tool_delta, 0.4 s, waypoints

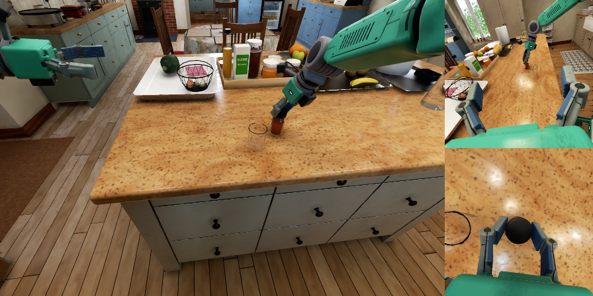R 193 335 547, -23 89 39, 87 0 50, 39. L -251 133 412, 94 13 33, 33 -1 -94, 116. Camera 422, 0 68 74, 100 0 0

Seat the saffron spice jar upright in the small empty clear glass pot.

R525480441502500496489 L500500500500500500500
